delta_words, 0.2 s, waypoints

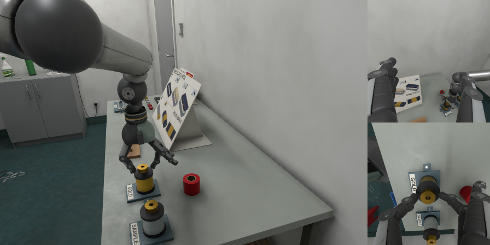R -141 383 591, 0 100 0, 96 0 29, 42, tips 0 -31 145, 23 93 137, 0 29 147, -23 94 137. L -319 -137 839, 98 15 -12, -12 -2 -99, 126, tips 0 76 145, 23 -74 147, 0 -74 147, -23 -74 147. Base. Camera 476, -2 39 92, 100 5 0

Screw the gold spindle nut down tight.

R left 1 away 1 ccw 27 close 1t500500500i500510492m500500500r500510491 L right 0 B500500500
